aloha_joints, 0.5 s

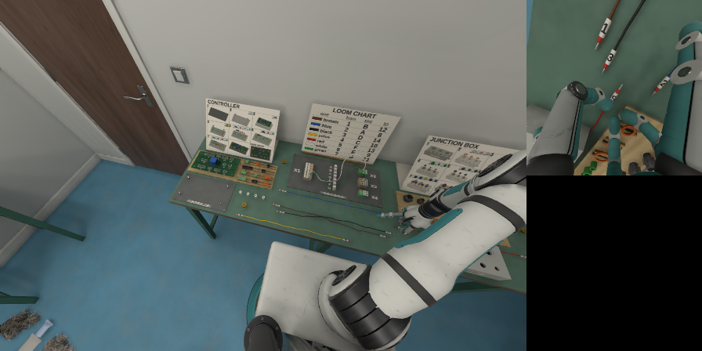R joints 41 54 97 -3 29 -15, 466 -360 885, -1 -2 -100, 92 -40 0, 18, tips 0 -17 132, 112 -36 129, 10 14 133, -10 14 133, -113 -37 129. Torso joints 827. Base. Camera 11 202 1761, 53 14 -83, 25 -97 0
[0.715, 0.939, 1.690, -0.050, 0.508, -0.257, 0.11, 0.000, -0.017, 0.132, 0.112, -0.036, 0.129, 0.010, 0.014, 0.133, -0.010, 0.014, 0.133, -0.113, -0.037, 0.129, 0.827, 0.000, 0.000, 0.000]

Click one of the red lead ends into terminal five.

[0.717, 1.008, 1.659, -0.053, 0.468, -0.257, 0.12, 0.000, -0.017, 0.132, 0.112, -0.036, 0.129, 0.010, 0.014, 0.133, -0.010, 0.014, 0.133, -0.113, -0.037, 0.129, 0.827, 0.000, 0.000, 0.000]
